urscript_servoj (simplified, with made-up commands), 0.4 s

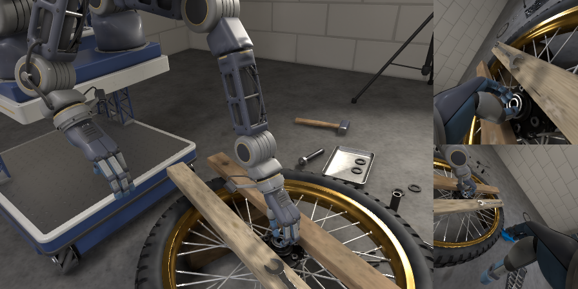R joints -16 53 -33 142 -28 -55 30, 572 -192 429, 0 0 -100, 100 0 0, 81, tips 13 -10 103, 18 89 104, 3 90 105, -11 90 102. L joints 1 90 9 71 -15 -17 -7, 800 51 206, 1 0 -100, -95 31 -1, 16, tips 13 -25 104, 20 -53 104, 5 -54 104, -8 -34 55. Torso joints 177. Camera 1056 -426 775, -58 64 -50, 77 64 -7
right: servoj([-0.2824, 0.9315, -0.5696, 2.4849, -0.4951, -0.9619, 0.5191])
right: rq_move(0)
right: set_thumb([0.013, -0.010, 0.103])
right: set_index([0.018, 0.089, 0.104])
right: set_middle([0.003, 0.090, 0.105])
right: set_ring([-0.011, 0.090, 0.102])
left: servoj([0.0221, 1.5702, 0.1551, 1.2360, -0.2598, -0.2896, -0.1152])
left: rq_move(204)
left: set_thumb([0.013, -0.025, 0.104])
left: set_index([0.020, -0.053, 0.104])
left: set_middle([0.005, -0.054, 0.104])
left: set_ring([-0.008, -0.034, 0.055])
set_torso([0.177])

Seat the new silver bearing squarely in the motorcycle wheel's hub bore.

right: servoj([-0.2828, 0.9270, -0.5706, 2.4850, -0.4980, -0.9574, 0.5203])
left: servoj([0.0256, 1.6195, 0.1567, 1.1985, -0.2689, -0.2923, -0.1175])
left: rq_move(185)
left: set_index([0.020, -0.057, 0.105])
left: set_middle([0.005, -0.055, 0.105])
set_torso([0.175])
